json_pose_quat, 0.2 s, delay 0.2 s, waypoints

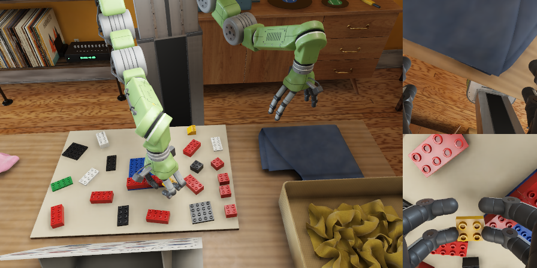R 579 -139 60, 1 0 -100, -81 -59 -1, 19, tips 18 -19 130, 18 17 130, -18 20 131, -18 -21 131. L 427 327 143, 0 -1 -100, 20 -98 0, 126, tips 18 74 147, 18 -74 147, -18 -74 147, -18 74 147. Base. Camera 1138 -145 824, -69 15 -71, 24 97 -2
{"right": {"position": [0.579, -0.139, 0.060], "rotation": [0.002, -0.892, 0.452, -0.005], "gripper": 0.019, "thumb": [0.018, -0.019, 0.130], "index": [0.018, 0.017, 0.130], "middle": [-0.018, 0.020, 0.131], "ring": [-0.018, -0.021, 0.131]}, "left": {"position": [0.427, 0.327, 0.143], "rotation": [0.002, 0.995, 0.103, -0.001], "gripper": 0.126, "thumb": [0.018, 0.074, 0.147], "index": [0.018, -0.074, 0.147], "middle": [-0.018, -0.074, 0.147], "ring": [-0.018, 0.074, 0.147]}, "base": [0.000, 0.000, 0.000]}

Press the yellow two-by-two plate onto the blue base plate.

{"right": {"position": [0.551, -0.147, 0.070], "rotation": [-0.002, -0.708, 0.706, 0.001], "gripper": 0.023, "thumb": [0.018, -0.019, 0.131], "index": [0.018, 0.019, 0.131], "middle": [-0.018, 0.017, 0.131], "ring": [-0.018, -0.018, 0.131]}, "left": {"rotation": [0.000, 0.995, 0.096, 0.000]}}
